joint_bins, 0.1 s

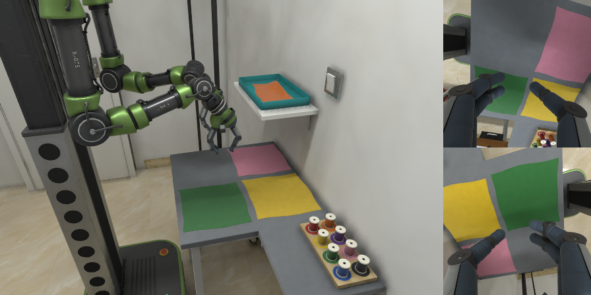R joints -16 -11 113 -17 -66 -153, 449 -142 249, 0 0 -100, -99 15 0, 36, tips 0 -27 146, 12 27 147, -12 26 147. L joints -30 -5 108 -24 -71 -142, 451 59 249, 0 0 -100, 99 12 0, 37, tips 0 28 146, 12 -27 147, -12 -26 147. Torso joints 845. Base. Camera 263 -1042 777, 17 85 -50, 98 -21 -3

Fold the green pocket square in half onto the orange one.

135 124 121 131 140 124 73 128 128 128 128 128 128 128 128 128 121 129 117 124 135 137 74 128 128 128 128 128 128 128 128 128 128 128 128 128
